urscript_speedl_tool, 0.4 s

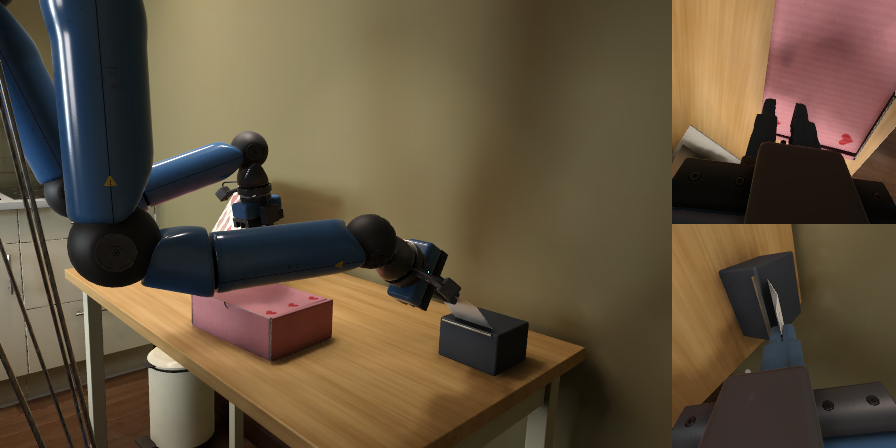R 194 246 813, 64 50 58, 37 -86 34, 0. L -144 242 1042, 12 98 13, -65 18 -74, 18. Base. Camera 390, 0 16 99, 100 -3 0

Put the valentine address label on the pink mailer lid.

speedl(in_tool([0.197, 0.009, -0.133, -0.06, 0.05, -0.04]), a=5) # right
rq_move(255) # right
speedl(in_tool([0.000, -0.001, 0.000, 0.00, 0.00, 0.00]), a=5) # left
rq_move(220) # left
set_base([0.000, 0.000, 0.000])
